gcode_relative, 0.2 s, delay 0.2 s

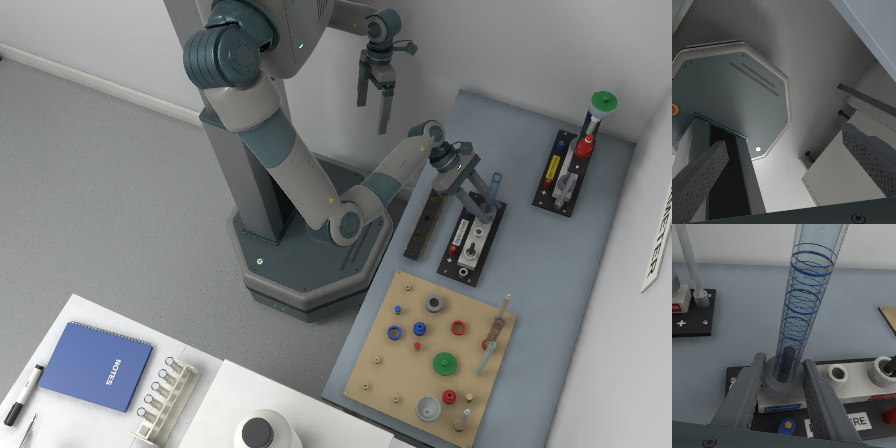R 583 -28 813, 76 -18 -62, -23 -97 1, 41. L 199 117 837, 3 -39 -92, 71 -64 29, 128. Base. Camera 635 -850 2309, -24 38 -89, 91 41 -6

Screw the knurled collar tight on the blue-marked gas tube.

T1 G91 G1 X0.0 Y0.0 Z0.0 A0.0 B0.0 C0.0 S57.8
